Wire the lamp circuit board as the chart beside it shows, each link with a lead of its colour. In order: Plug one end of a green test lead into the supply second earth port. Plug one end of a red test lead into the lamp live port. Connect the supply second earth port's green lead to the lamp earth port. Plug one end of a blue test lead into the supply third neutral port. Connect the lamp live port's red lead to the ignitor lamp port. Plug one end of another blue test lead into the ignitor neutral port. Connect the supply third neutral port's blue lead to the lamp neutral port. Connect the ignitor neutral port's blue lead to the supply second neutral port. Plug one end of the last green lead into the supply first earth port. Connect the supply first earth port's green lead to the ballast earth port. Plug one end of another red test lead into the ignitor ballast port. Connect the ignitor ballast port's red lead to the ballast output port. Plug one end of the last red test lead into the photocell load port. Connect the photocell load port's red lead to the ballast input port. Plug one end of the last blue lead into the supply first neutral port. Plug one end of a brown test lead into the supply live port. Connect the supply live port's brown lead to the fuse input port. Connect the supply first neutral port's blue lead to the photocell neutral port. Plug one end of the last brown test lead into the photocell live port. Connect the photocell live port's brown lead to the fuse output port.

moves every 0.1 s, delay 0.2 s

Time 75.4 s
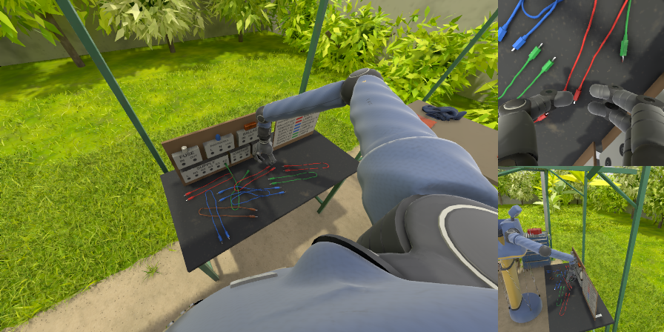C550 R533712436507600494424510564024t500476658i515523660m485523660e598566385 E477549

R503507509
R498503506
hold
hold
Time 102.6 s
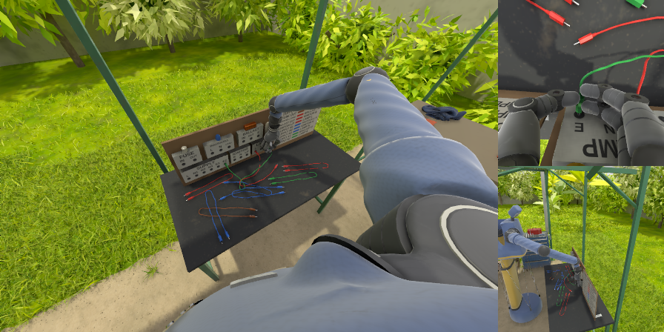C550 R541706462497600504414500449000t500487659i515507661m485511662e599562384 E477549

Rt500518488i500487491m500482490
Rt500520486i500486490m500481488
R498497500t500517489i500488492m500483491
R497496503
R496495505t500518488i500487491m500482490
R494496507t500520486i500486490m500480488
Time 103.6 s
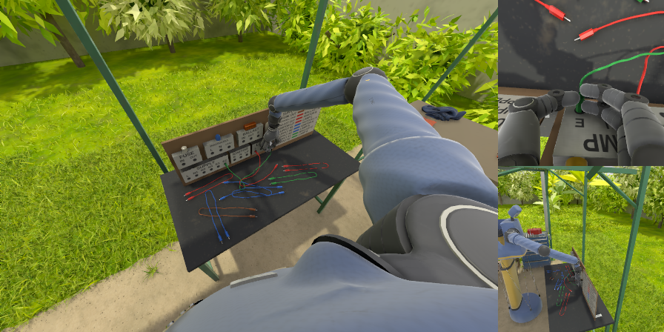C550 R540706464497600505414500449000t500487660i515508661m485512662e598563385 E477549

R499498499
hold
hold
Rt500520485i500485489m500480487
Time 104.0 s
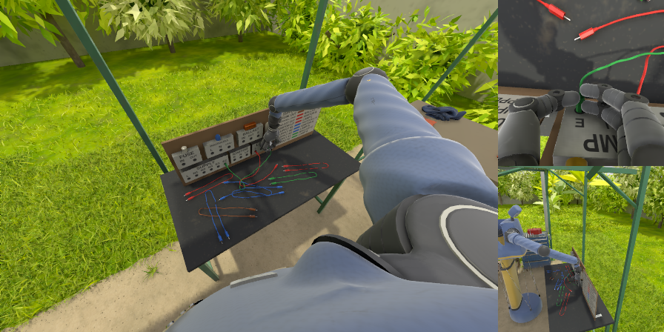C550 R540706464497600505414500449000t500487660i515508661m485511662e599563384 E477549

R499498499t500509493i500497495m500492493
Rt500495497i500510498m500506496
R499498498t500489499i500515499m500511498
Rt500488500i500515500m500512499
Ri500509501m500508501
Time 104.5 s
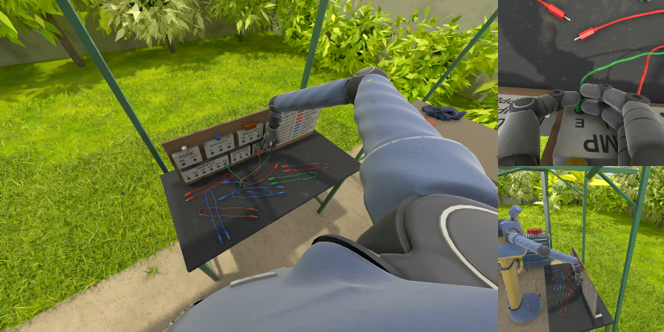C550 R540706464497600505414500449005t500485658i515512659m485514660e599563384 E477549

Rt500497500m500503500
Ri500500501
Rt500501500
Ri500499500
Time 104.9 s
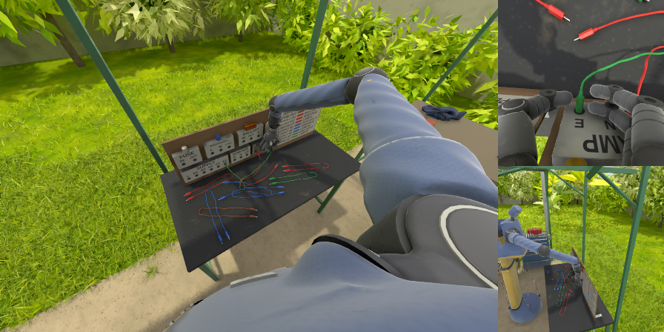C550 R540706463497600505414500449025t500476658i515523660m485523660e599563384 E477549

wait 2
R501491496
R504485492
R509479484
R512479475
R512481470499498499500e522488491
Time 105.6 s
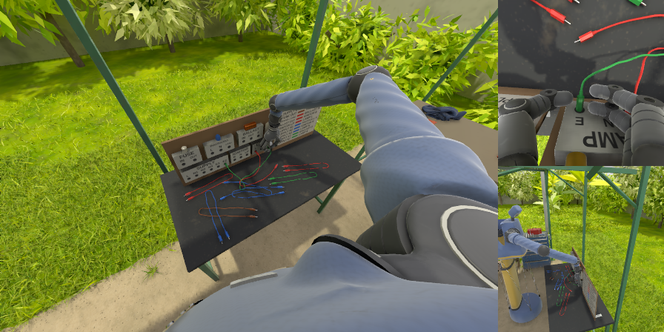C550 R541703461497600505414500449025t500476658i515523660m485523660e604559382 E477549

R506485468499496499500e517488492
R492490466499490499500
R477493466500485499500
R462496466500479498500
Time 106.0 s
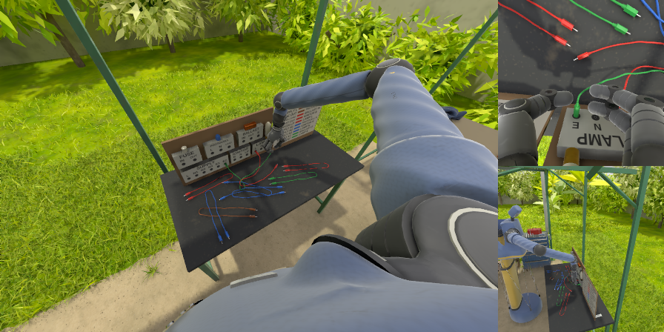C550 R544696450498600505416501446025t500476658i515523660m485523660e613554379 E477549

R452497465500474498500e476495511
R446498464500472498500e469495514
R445498463501472498500e467496513
R446499463501472498500e465496513
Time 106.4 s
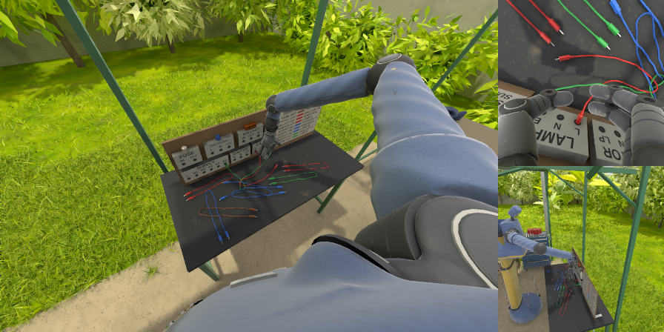C550 R528694436499600505438503422025t500476658i515523660m485523660e605551382 E477549

R447500464501472498500e463498512
R445496465502471499500e460496512
R446499464502472499500e458499511
R445497465502472499500e457497510
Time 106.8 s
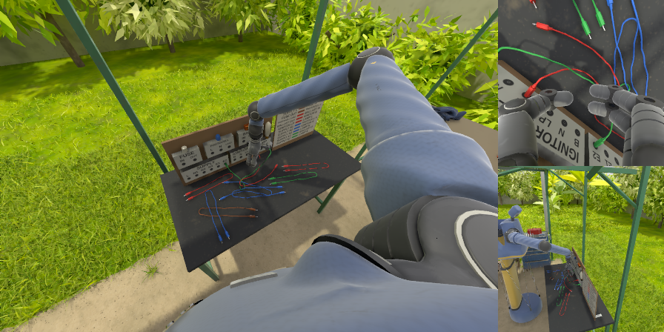C550 R506693422499600507474506404024t500476658i515523660m485523660e590548388 E477549

R447502464501472499500e455500509
R450501468502474500500
R455506473502477500500
R462520480501481500500e469524504
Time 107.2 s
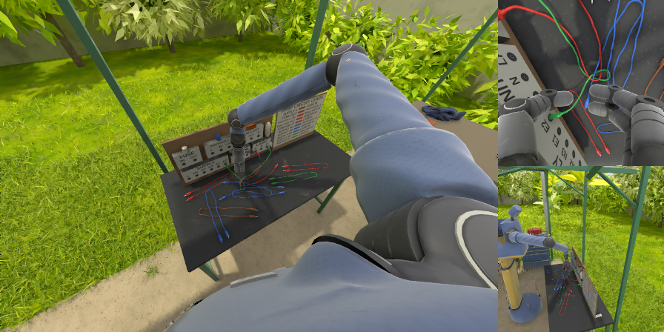C550 R484697409498600508514509401024t500476658i515523660m485523660e572549392 E477549

R469527491501486500500
R479534500501492500500e482538500
R485533505501496501500e488534499
R493530505e491526499
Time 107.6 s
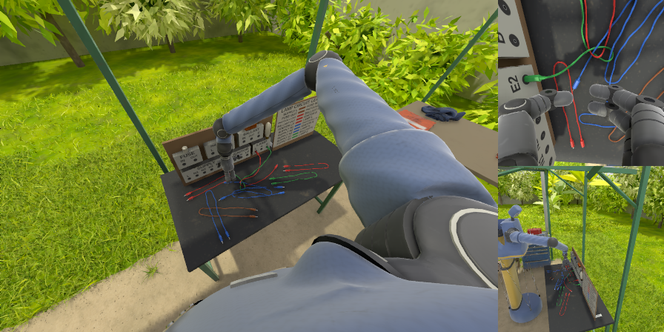C550 R469704403497599510539510408024t500476658i515523660m485523660e559558393 E477549

R496522505
R497512504
R498506502
hold
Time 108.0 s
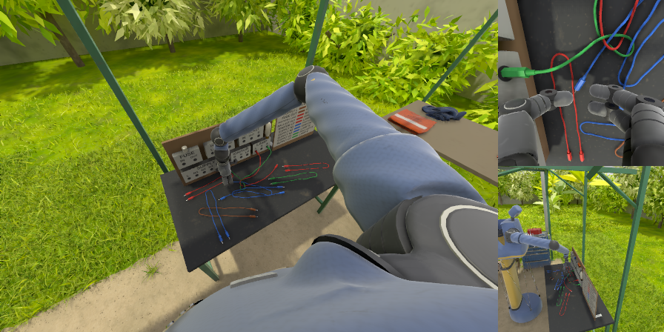C550 R466715405496599510540510409024t500476658i515523660m485523660e556565392 E477549

R500500499
hold
hold
hold
